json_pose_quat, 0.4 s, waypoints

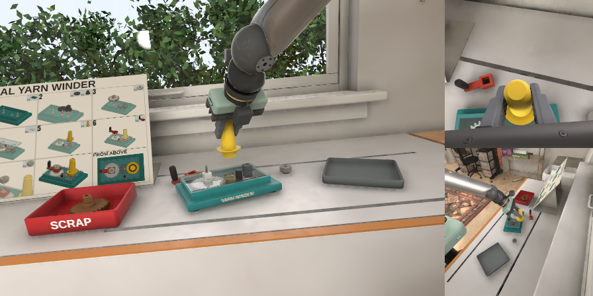R 529 380 120, 66 24 -71, 34 -94 -1, 29. Camera -106 393 242, 97 0 -24, -2 -100 -9
{"arm": {"position": [0.529, 0.380, 0.120], "rotation": [0.068, -0.912, -0.159, -0.371], "gripper": 0.029}}

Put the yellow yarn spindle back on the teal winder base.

{"arm": {"position": [0.488, 0.344, 0.117], "rotation": [0.054, -0.916, -0.133, -0.374], "gripper": 0.000}}
